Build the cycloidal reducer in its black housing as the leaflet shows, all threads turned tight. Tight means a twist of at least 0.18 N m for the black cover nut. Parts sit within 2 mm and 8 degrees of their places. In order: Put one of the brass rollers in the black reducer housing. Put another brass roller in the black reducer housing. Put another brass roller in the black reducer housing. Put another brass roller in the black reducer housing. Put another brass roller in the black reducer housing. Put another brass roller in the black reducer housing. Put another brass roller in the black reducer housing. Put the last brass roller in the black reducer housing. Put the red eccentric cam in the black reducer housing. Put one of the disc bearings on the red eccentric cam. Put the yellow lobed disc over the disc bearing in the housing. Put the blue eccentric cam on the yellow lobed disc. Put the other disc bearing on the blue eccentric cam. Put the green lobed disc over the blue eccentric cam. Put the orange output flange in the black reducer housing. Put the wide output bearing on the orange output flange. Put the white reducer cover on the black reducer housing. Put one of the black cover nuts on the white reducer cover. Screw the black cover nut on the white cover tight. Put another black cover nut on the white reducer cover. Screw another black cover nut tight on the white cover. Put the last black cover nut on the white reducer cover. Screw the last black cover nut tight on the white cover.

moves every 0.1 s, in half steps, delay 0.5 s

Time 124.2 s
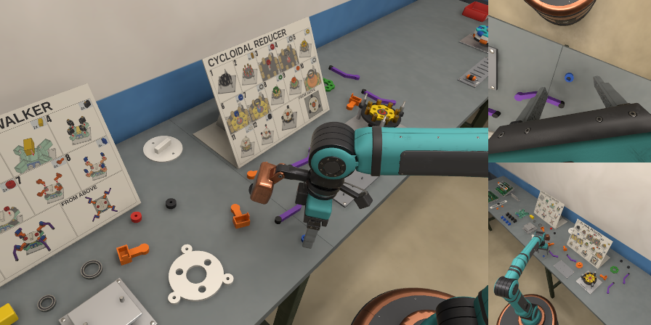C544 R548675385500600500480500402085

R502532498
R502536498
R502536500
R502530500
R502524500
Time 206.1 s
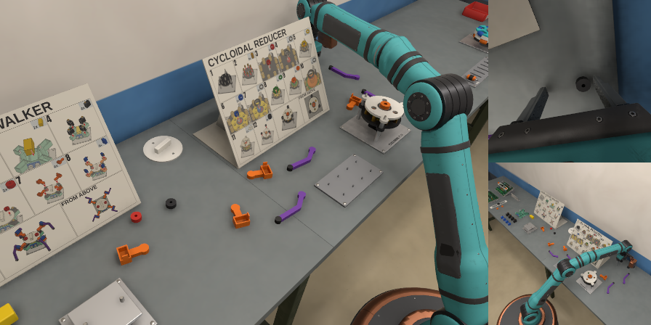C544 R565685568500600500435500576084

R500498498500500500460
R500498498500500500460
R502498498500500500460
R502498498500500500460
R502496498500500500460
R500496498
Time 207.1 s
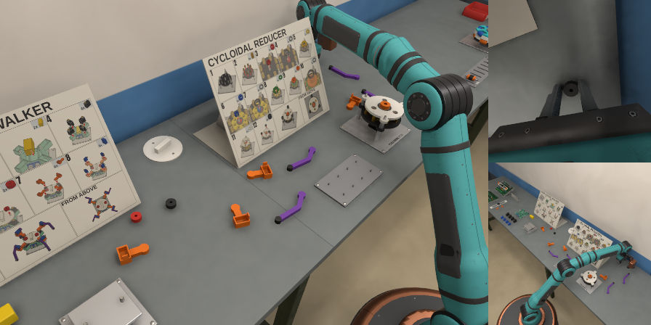C544 R565686568500600500435500576025

R502480498
R502460498
R502432498502496500500
R504412498502488500500
R514402496500468500500
R530402493500448500500
R552414491500430500500
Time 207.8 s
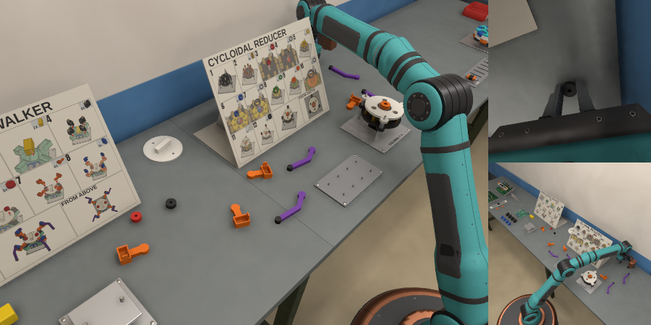C544 R565684568500600500435500576024

R570428485500418500500
R584444477500410500500
R591458470500404500500
R589466458500400500500
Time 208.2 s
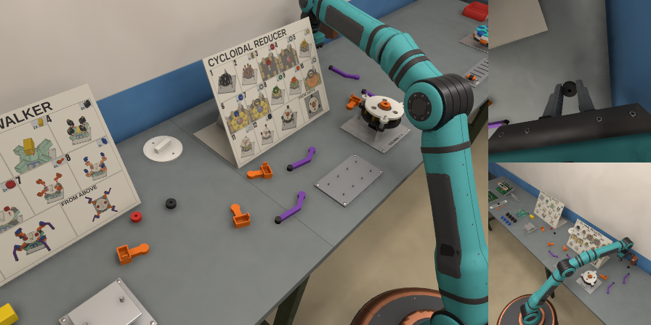C544 R567670568500600500425500566024

R583472447500400500500
R573478439500398500500
R567480433500398500500
R563482431500396500500
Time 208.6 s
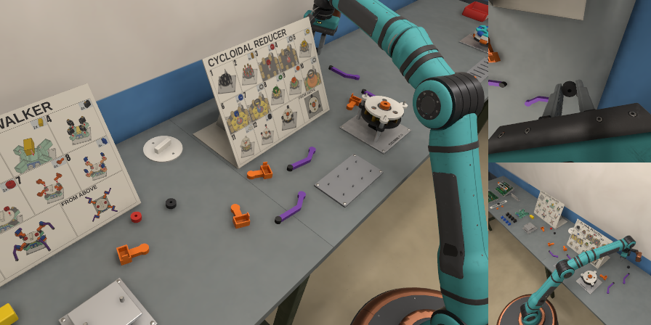C544 R577661566500600500404500529024

R557484429500396500500
R555484429500396500500
R553486429500398500500
R553486427500398500500
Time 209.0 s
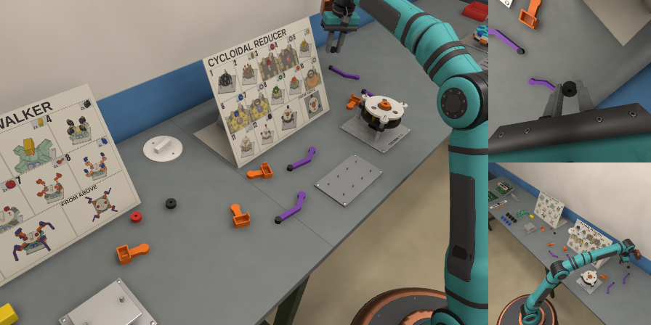C544 R592656556500600500406500466024

R551488427500398500500
R549488425500398500500
R549488423498398498500
R549488423498398498500
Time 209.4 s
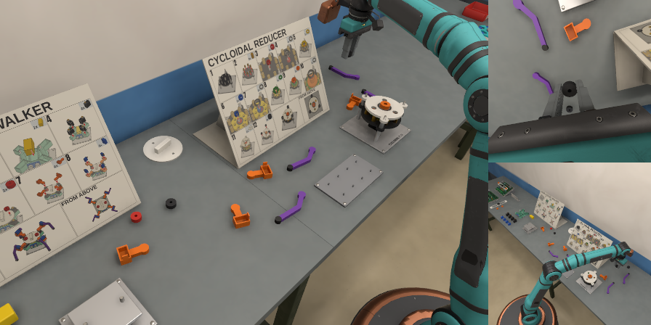C544 R600654547500600500435500424024

R549488421498398498500
R551488421500398500500
R551486417500398500500
R553488415500398500500
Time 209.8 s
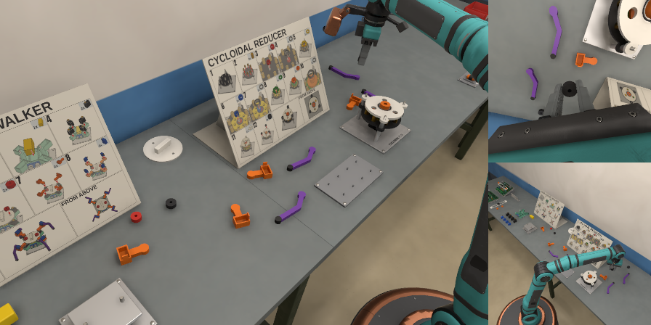C544 R609653535500600500488500401024

R556490413498398500500
R556498411498402498500
R556506411498406498500
R549520417500416498500
